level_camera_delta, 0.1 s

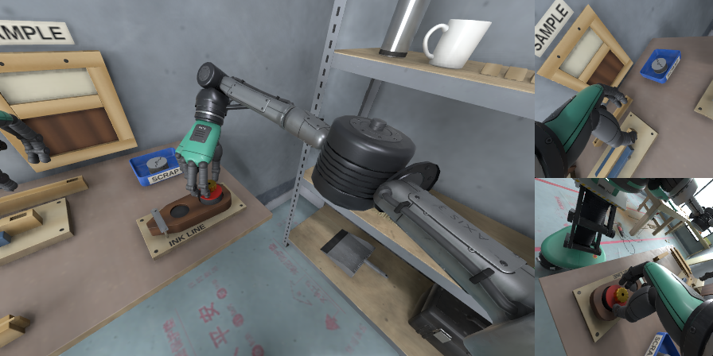R -112 313 341, -1 100 -1, -25 -1 -97, 40, tips 15 19 125, 24 74 126, 6 75 126, -10 40 66, -21 39 59. L -402 235 270, 0 100 0, 23 0 -97, 60, tips 15 -9 124, 23 -84 126, 6 -84 125, -10 -40 66, -21 -39 59. Base. Camera 393, 5 64 77, 100 -7 0

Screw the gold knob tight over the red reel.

R501500501501500499499t500501500i500499500m500499500r500500500l500500500 L501500500500500500501t500500500i500500500m500500500r500500499l500500499 B500500500
